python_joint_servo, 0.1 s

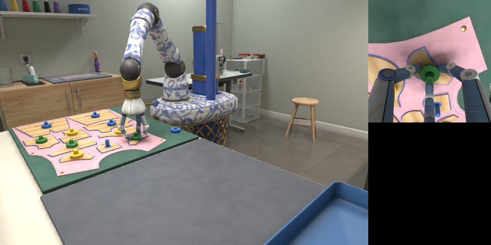R joints -22 37 14 99 -12 46 -4, 466 257 35, 0 -1 -100, 70 71 -1, 41, tips 0 -29 146, 25 14 146, -25 14 147. Torso joints 478. Base. Camera 910 1082 386, -61 -73 -32, -76 65 -3
arm.servo_j([-0.388, 0.641, 0.241, 1.729, -0.209, 0.803, -0.065])
arm.gripper.move(0.041)
arm.move_thumb(0.000, -0.029, 0.146)
arm.move_index(0.025, 0.014, 0.146)
arm.move_middle(-0.025, 0.014, 0.147)
torso.move(0.478)
base.move(0.000, 0.000, 0.000)

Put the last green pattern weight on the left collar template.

arm.servo_j([-0.388, 0.640, 0.241, 1.729, -0.208, 0.804, -0.066])
arm.gripper.move(0.049)
arm.move_thumb(0.000, -0.032, 0.146)
arm.move_index(0.028, 0.017, 0.146)
arm.move_middle(-0.028, 0.016, 0.147)
